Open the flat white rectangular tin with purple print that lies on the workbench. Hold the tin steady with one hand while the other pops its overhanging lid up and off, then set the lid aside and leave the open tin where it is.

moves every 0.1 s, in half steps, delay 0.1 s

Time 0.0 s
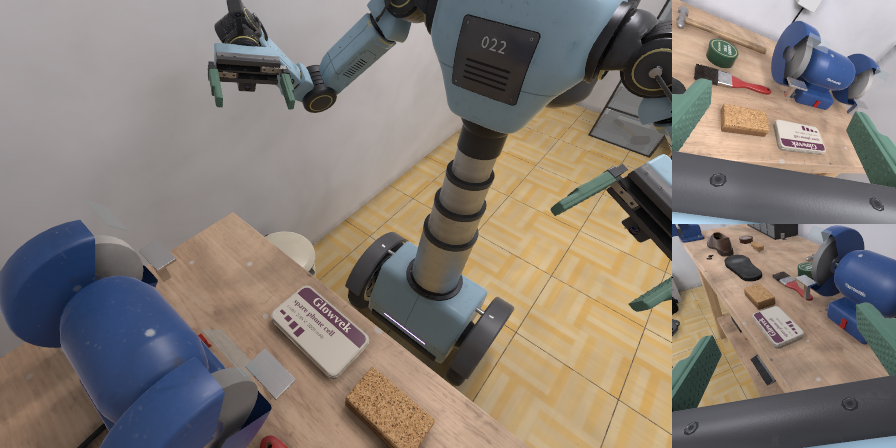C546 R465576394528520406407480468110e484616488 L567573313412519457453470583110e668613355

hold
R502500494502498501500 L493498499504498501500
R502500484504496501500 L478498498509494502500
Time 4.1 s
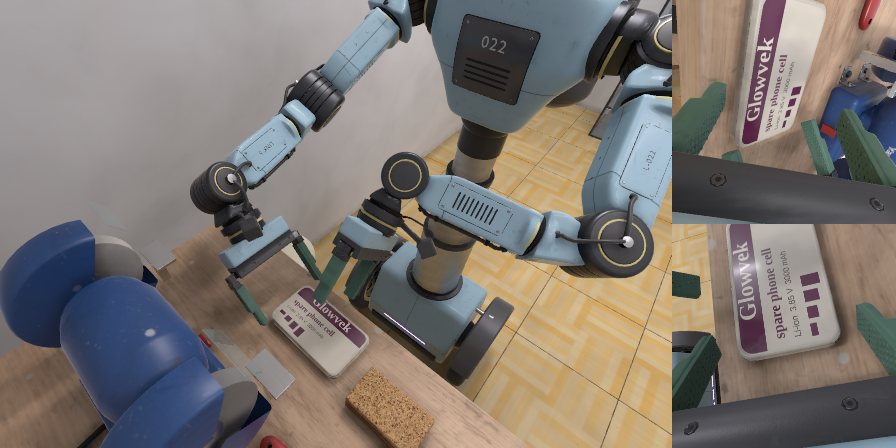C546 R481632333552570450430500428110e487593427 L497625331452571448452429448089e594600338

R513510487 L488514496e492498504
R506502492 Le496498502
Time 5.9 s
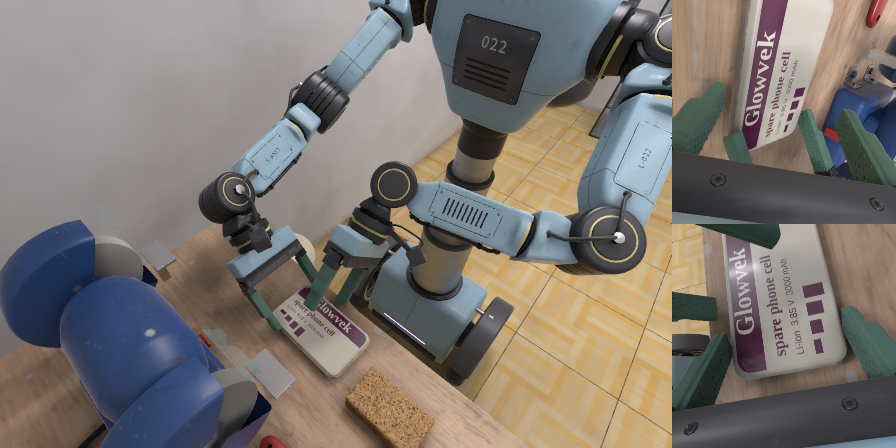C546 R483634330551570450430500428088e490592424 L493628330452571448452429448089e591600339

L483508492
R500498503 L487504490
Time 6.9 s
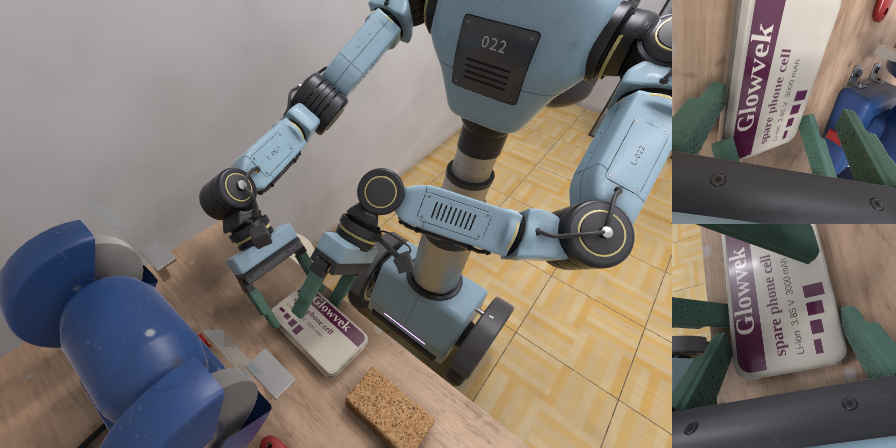C546 R483633331550570449429499429088e489594426 L490630328453572449451431447089e588599340

R500492497
R497486498
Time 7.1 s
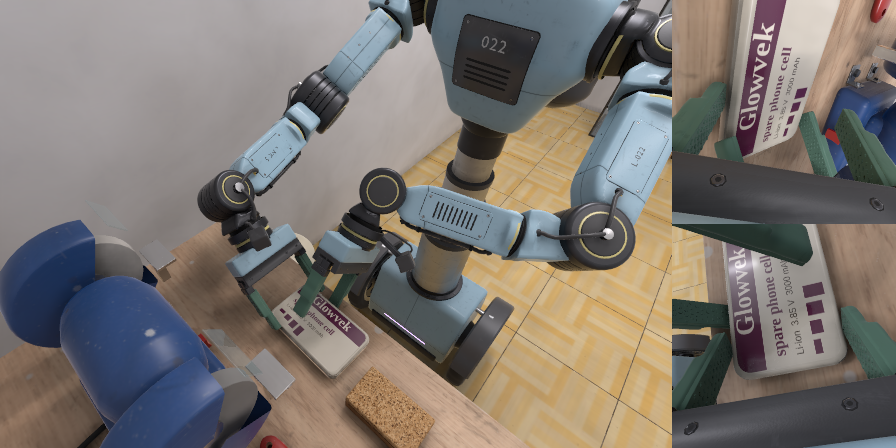C546 R483633330551570450430500428088e489592425 L490629329453571448452430447089e588599340

R497482498 L500500497
R500478497 L498500496
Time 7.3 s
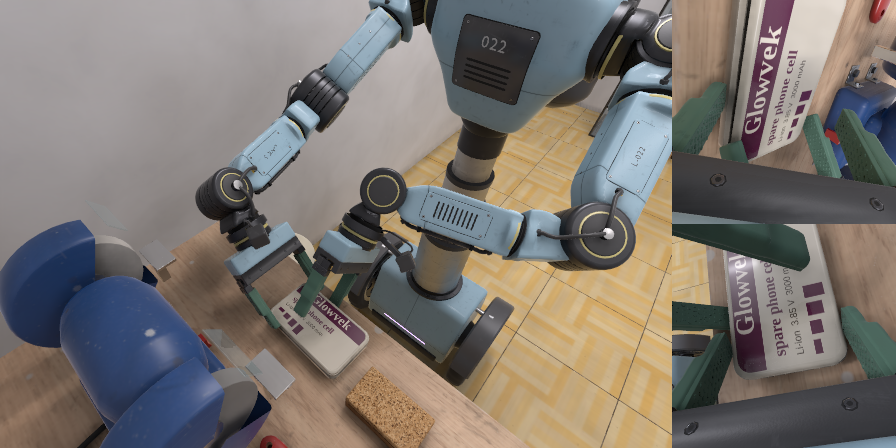C546 R483631330552570450431500428088e489591424 L490629329453571448452430447089e589599340

R500478500 L496500495
R500484500 Le498494496
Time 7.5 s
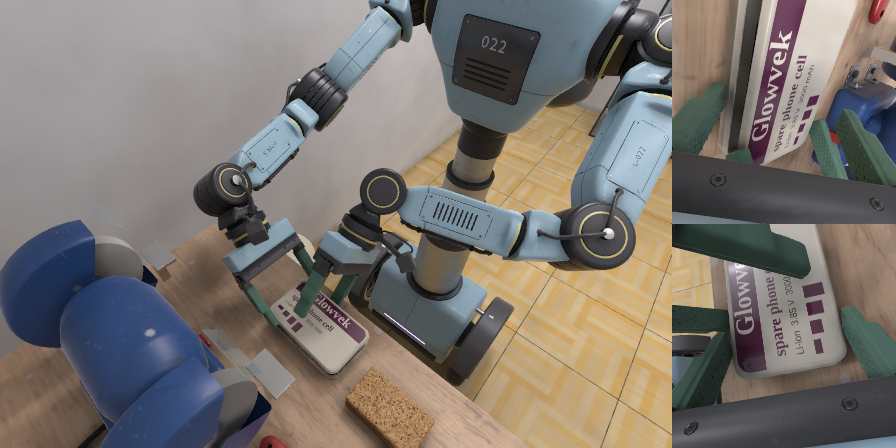C546 R483629330551570450430500428088e489591424 L490629328453571448452430447089e589599340

hold
hold
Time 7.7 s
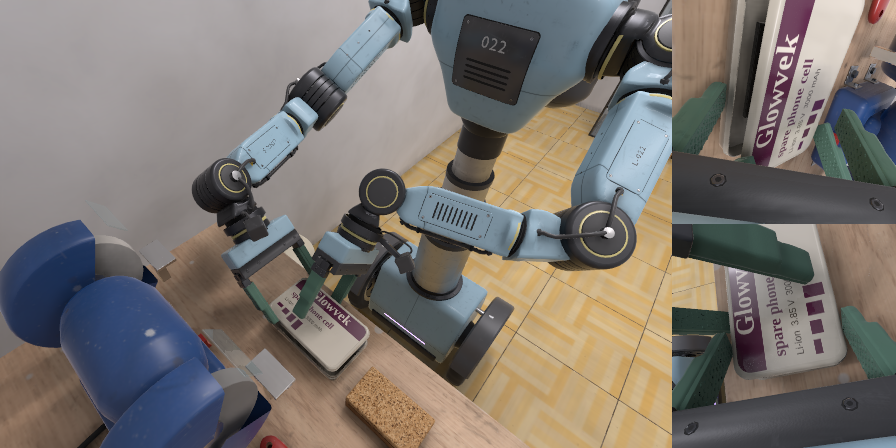C546 R483628330551570450430500428088e488590425 L490629328453571448452430447089e588599340

hold
R482498516500502500500 L515494509
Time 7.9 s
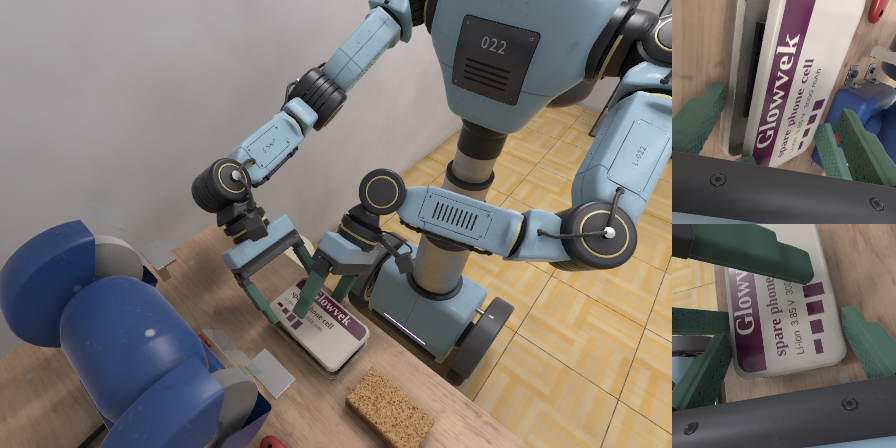C546 R483628330552570450430500428088e488590425 L490629328453571448452430447089e588598340

R462494536 L535484517
R443492557500504500500 L553470523
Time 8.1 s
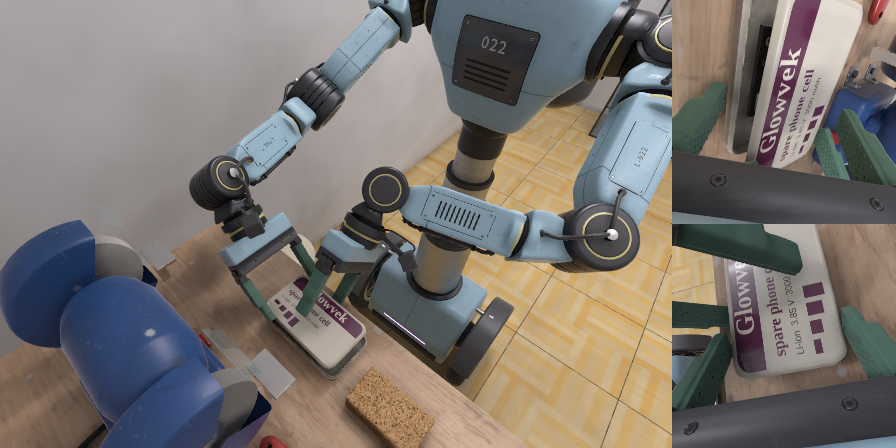C546 R480627332551570450430500429088e487591426 L492629329453571448452430447089e589599339

R436492566500504500500 L564458525
R432496568500504500500e471514551 L570452524
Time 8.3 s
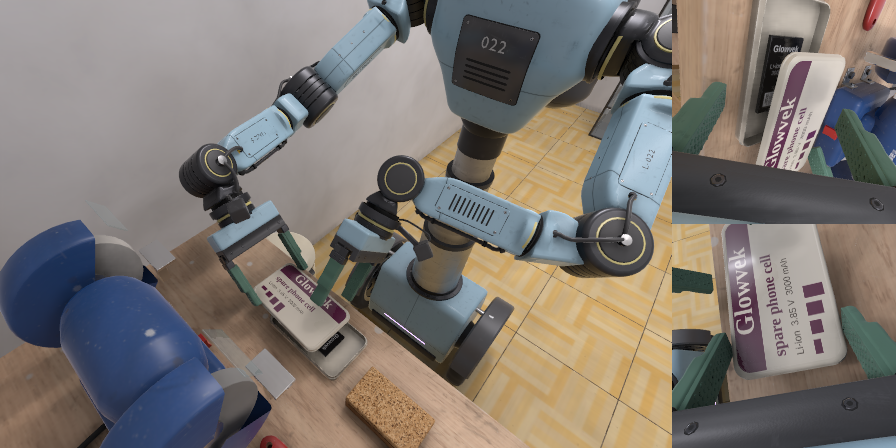C546 R474626339550570449429500430088e484593431 L498625332452571448453429448089e593599338

R435500564500504500500 L570448521
R442504559 L566448516
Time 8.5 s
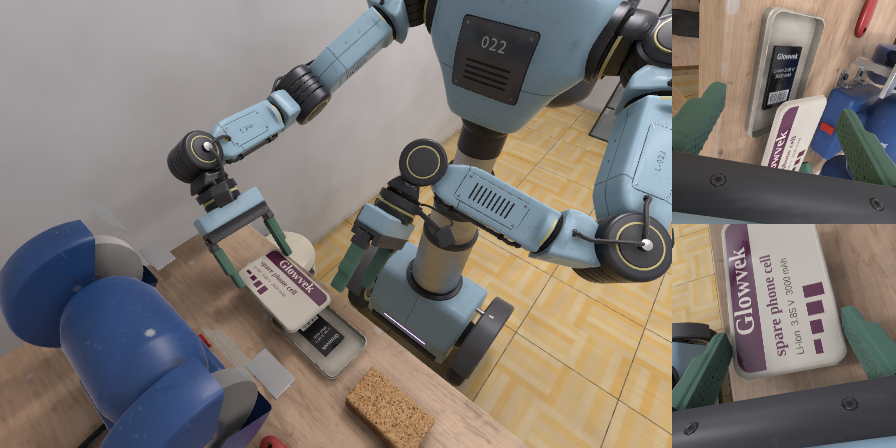C546 R467626346549570448428500431088e480594437 L506619334452571448453429448089e598599335

R447506555500504500500 L560452514
R452510549 L547460508e522484482
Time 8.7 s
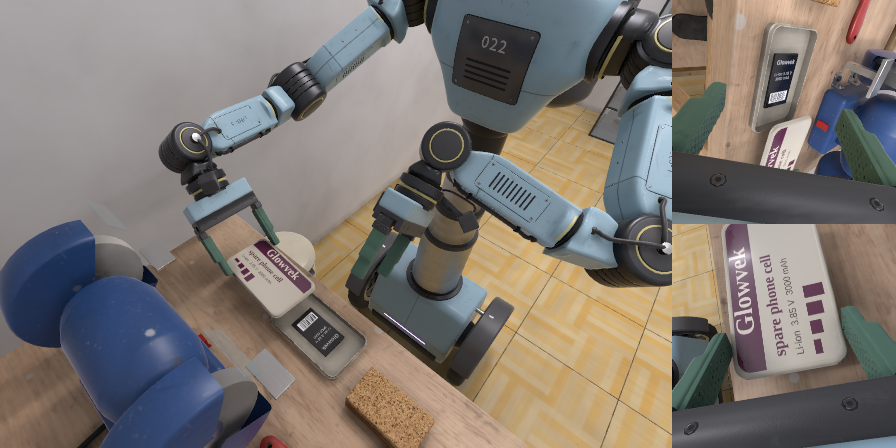C546 R460627352549570448427500432088e478595441 L513614336452571448453429448089e602598333

R458516541500502500500 L533470506
R467524533501502498500 L519484502
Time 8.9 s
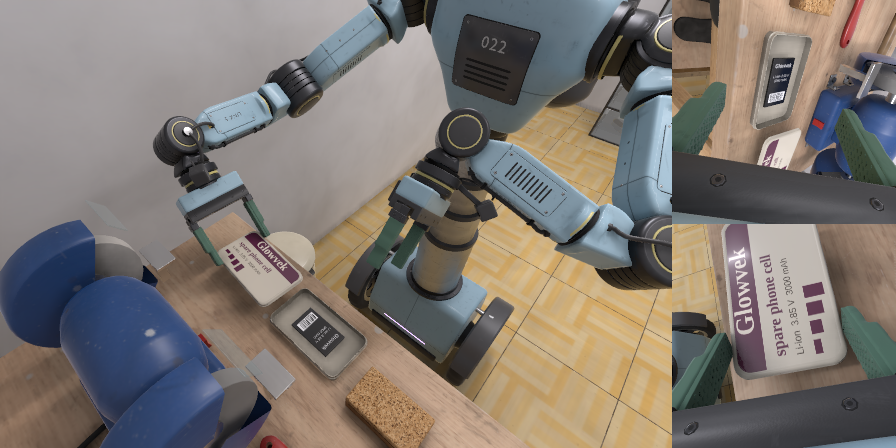C546 R455628358548570447426500433088e476595445 L518610337452570448453429448089e605597331

R473530528 L507494501
R484530518500502500500
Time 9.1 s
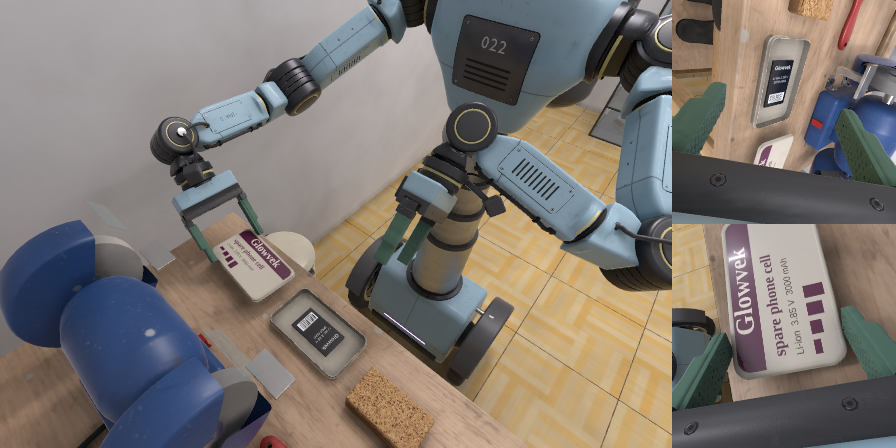C546 R452631361548570447426500433088e475595447 L519608337452571448452429448089e606596330

R490528510
R495524504
